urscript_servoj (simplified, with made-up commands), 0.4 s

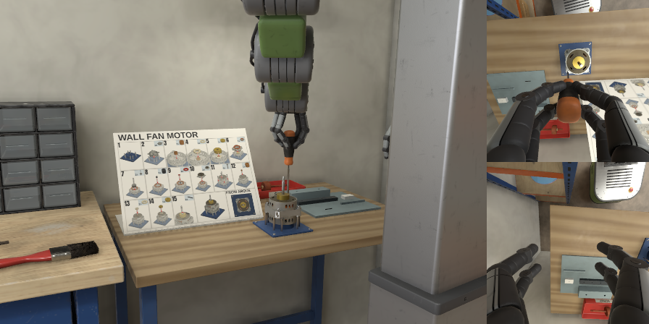R joints 46 -12 78 47 61 -148 -73, 380 -508 206, 0 1 -100, 5 100 1, 90, tips 18 -53 146, 18 53 147, -18 53 147, -18 -53 147. L joints -40 51 4 59 117 152 54, 528 -180 241, 0 0 -100, 23 97 0, 7, tips 18 12 145, 18 -11 145, -18 -10 145, -18 12 145. Torso joints 838. Base. Camera -458 600 423, 83 -52 -19, -53 -85 1
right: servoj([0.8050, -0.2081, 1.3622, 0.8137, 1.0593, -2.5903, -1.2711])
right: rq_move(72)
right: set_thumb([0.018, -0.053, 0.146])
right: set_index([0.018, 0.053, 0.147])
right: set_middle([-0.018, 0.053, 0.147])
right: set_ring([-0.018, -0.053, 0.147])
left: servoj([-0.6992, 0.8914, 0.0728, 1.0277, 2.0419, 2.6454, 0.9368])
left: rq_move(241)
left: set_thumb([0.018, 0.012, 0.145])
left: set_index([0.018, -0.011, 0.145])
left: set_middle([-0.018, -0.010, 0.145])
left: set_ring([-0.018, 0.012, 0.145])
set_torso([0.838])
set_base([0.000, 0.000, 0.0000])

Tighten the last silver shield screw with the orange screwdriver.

right: rq_move(71)
right: set_thumb([0.019, -0.053, 0.146])
right: set_middle([-0.018, 0.054, 0.147])
right: set_ring([-0.018, -0.054, 0.147])
left: servoj([-0.6971, 0.9282, -0.0134, 1.0830, 2.0300, 2.6624, 1.7641])
left: rq_move(255)
left: set_thumb([0.017, 0.002, 0.141])
left: set_index([0.023, 0.006, 0.138])
left: set_middle([-0.013, 0.007, 0.137])
left: set_ring([-0.013, -0.008, 0.136])
set_base([0.000, 0.000, 0.0003])
